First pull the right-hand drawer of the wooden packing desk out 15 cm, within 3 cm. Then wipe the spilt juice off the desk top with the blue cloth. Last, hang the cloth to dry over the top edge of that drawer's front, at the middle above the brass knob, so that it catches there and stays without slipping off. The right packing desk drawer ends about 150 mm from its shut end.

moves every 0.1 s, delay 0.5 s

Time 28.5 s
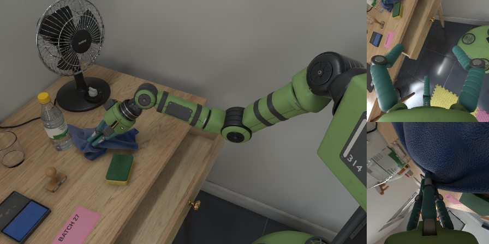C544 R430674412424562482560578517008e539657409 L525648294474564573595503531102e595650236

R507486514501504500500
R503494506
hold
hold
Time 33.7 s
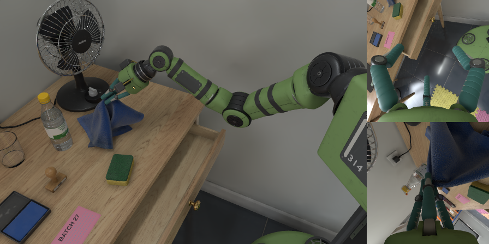C544 R438656439421561494560579510008e542653421 L525648294474564573595503531102e595650236

hold
R500500500500501500500
hold
hold
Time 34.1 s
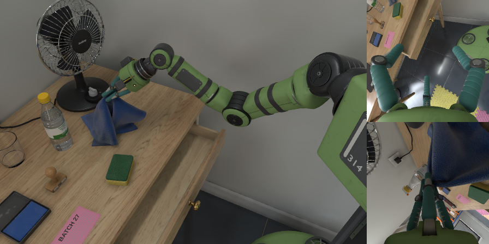C544 R439655439421561495561579510008e542653421 L525648294474564573595503531102e595650236

hold
R500497500 L500497500
R500491500e500492500 L500492500e500492500
R500483501e500484500 L500483500e500483500
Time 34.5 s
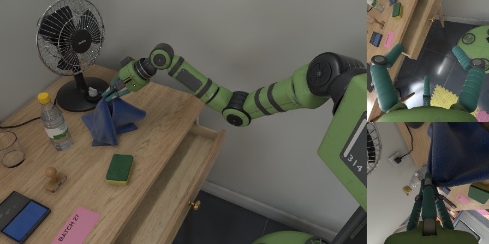C544 R439655439421561496561579510008e542653421 L525648294474564573595503531102e595650236

R500475501e500476500 L500476500e500476500
R501470500e499474501 L501470500e498473499
R500471500e499474500 L500471500e498474500
R500472500e499475500 L500473500e499474500
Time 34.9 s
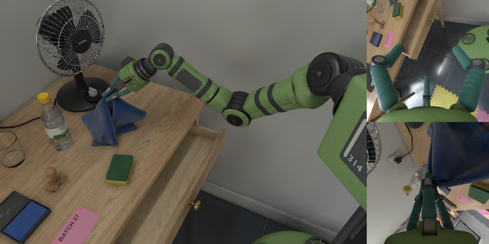C544 R439654439421561496561579510008e542653421 L525647294474564573595503531102e595650236

R500475500e500476499 L500476500e500476500
R500476500e501477500 L500477500e500476500
R500477500e501477499 L500477500e501477500
R500476500e501476500 L500476500e500476500
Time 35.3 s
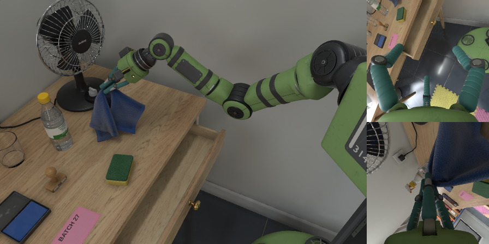C544 R439645439421561496561579510008e541646422 L525638294474564573595503531102e594643235

R500476500e501476499 L500476500e500476500
R500476500e501476499 L500476500e501476500
R500480500e502477498 L500480500e503477501
R500487500e502483498 L500487500e504483501
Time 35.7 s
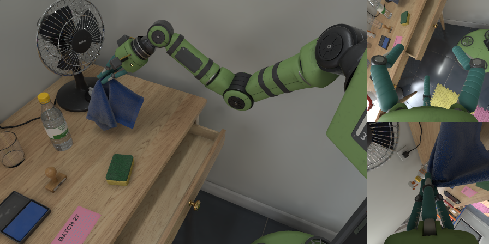C544 R439636439421561496561579510008e541637422 L525629294474564573595503531102e594633235

hold
hold
hold
hold
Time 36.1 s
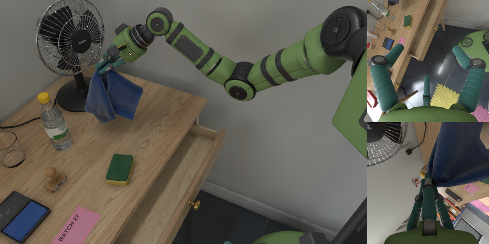C544 R439627439421561496561579510008e541628422 L524620294474564573595503531102e594624235

hold
hold
hold
R500499500
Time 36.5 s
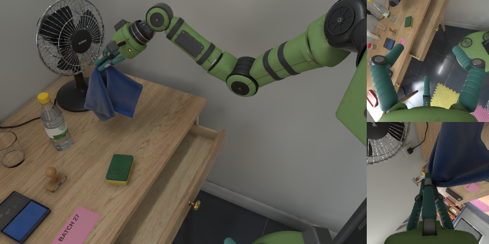C544 R439625439421561496561579510008e542623421 L525618294474564573595503531102e595620236

hold
hold
hold
hold
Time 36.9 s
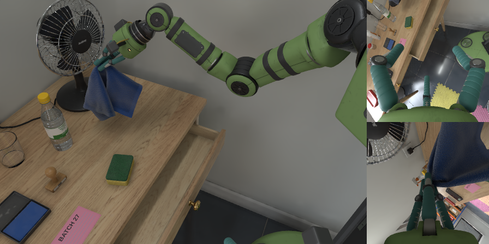C544 R439625439421561496561579510008e542623421 L525618294474564573595503531102e595620236

hold
hold
hold
hold
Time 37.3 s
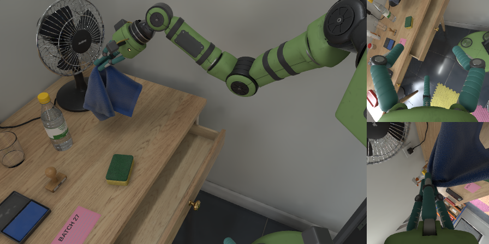C544 R439625439421561496561579510008e542623421 L524618294474564573595503531102e595620236

hold
hold
hold
hold
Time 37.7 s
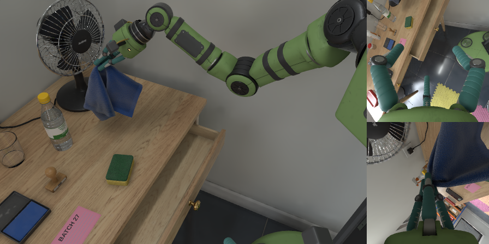C544 R439625439421561496561579510008e542623421 L524618294474564573595503531102e595620236

hold
hold
hold
hold
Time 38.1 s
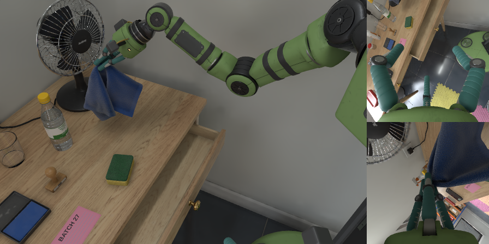C544 R439625439421561496561579510008e542623421 L524618294474564573595503531102e595620236

hold
hold
hold
hold
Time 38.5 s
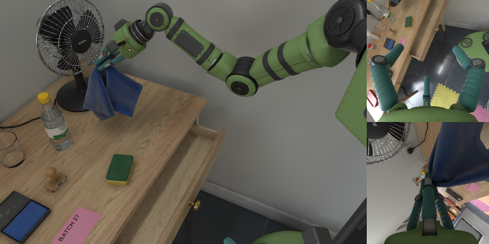C544 R439625439421561496561579510008e542623421 L524618294474564573595503531102e595620236

R508500495501503501500
R517501489501506501500
R532503480502509501500
R542504474503512500500
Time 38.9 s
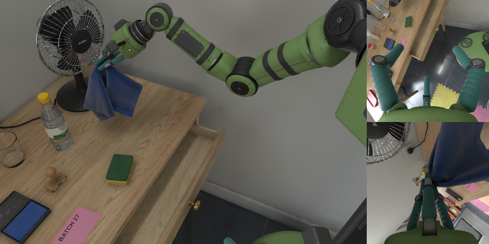C544 R439625439421561496561579510008e542623421 L524618294474564573595503531102e595620236

R548505470503514500500
R550504468503515500500
R550505468503515500500
R550505468503515500500
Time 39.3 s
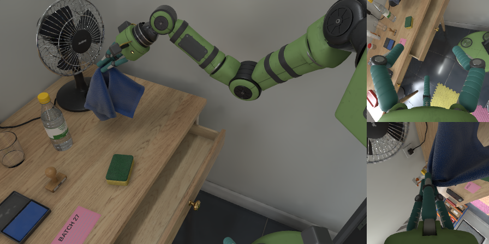C544 R442625437421561499561579508008e544626420 L524618294474564573595503531102e595620236

R548506467503515499500e534516468
R547507465503514499500e534513467
R544510462503513499500e534510464
R542512459503513499500e535508461
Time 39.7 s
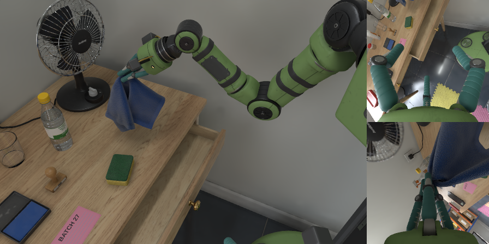C544 R460627426421560515561579501008e556636411 L524618294475564573595503531102e595620236

R538513456503512499500
R535515454503511499500
R530517452502510499500e533498462
R527518451502509499500e529496467
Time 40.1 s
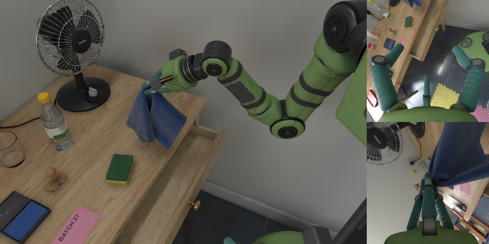C544 R477629414426559531560579493008e569643399 L524618294474564573595503531102e595620236

R522517454502507499500e519497482
R519515460502506499500e511498491
R513511472501505499500e504499497
R509508482e501500499
